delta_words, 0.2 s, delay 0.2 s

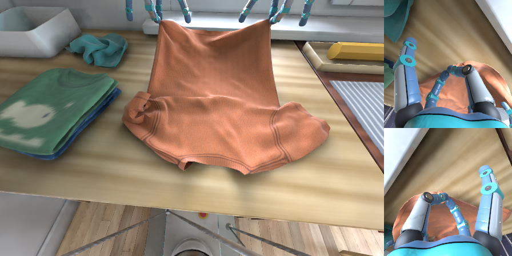R 200 133 413, -3 100 6, -5 5 -100, 0, tips 0 -9 122, 75 0 122, 0 2 118, -75 0 122. L -85 131 421, 3 100 5, 16 -6 99, 0, tips 0 7 121, 75 0 122, 0 -6 120, -75 0 122. Base. Head 0 56. Camera 239, 0 83 56, 100 0 0

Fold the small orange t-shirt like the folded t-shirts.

R up 2 tipaway 0t500514491i500500500m500486491r499500500 L left 8 away 3 ccw 2t500487492i500500500m500517489r500500500
